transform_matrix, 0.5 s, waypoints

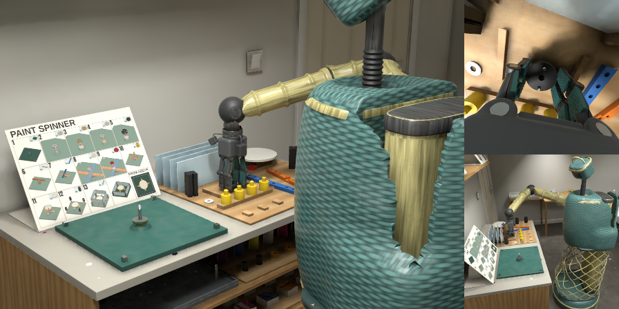R 705 -114 38, 0 1 -100, 13 -99 -1, 51. Base. Camera -879 1062 731, 77 -57 -29, -60 -80 -1
matrix: 0.991 0.134 -0.003 0.705 0.134 -0.991 0.010 -0.114 -0.002 -0.010 -1.000 0.038; gripper: 0.051
base: 0.000 0.000 0.000

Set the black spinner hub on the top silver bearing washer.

matrix: 0.963 -0.268 -0.011 0.662 -0.268 -0.963 0.004 -0.050 -0.011 -0.001 -1.000 0.090; gripper: 0.046
